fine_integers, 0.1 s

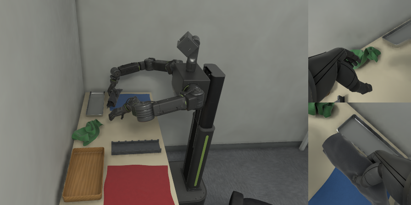R 525 -354 100, -45 10 -89, 89 0 -45, 9, tips 14 31 103, 17 53 105, 3 51 105, -11 49 101, -24 49 92. L 516 -30 120, 13 -24 -96, -99 0 -13, 60, tips 13 -3 104, 18 -76 106, 3 -76 105, -10 -76 102, -24 -77 91. Base. Camera 513 1297 1069, -16 -84 -52, -99 14 7
52508,-35359,10010,-19464,-18930,3640,851,1383,3098,10315,1692,5284,10517,322,5134,10504,-1083,4929,10147,-2361,4936,9218,51558,-3027,12011,21296,-21675,4072,6046,1284,-297,10429,1769,-7601,10560,303,-7605,10524,-1026,-7620,10188,-2351,-7654,9122,0,0,0

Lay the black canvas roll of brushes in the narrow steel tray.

51794,-35314,8817,-19360,-18826,3787,0,1448,4119,9945,1679,4458,10290,347,4898,10408,-1071,4821,10107,-2355,4889,9206,51565,-3020,12026,21300,-21676,4073,6021,1288,-282,10427,1765,-7606,10557,305,-7629,10514,-1025,-7641,10219,-2354,-7705,9104,15,0,0
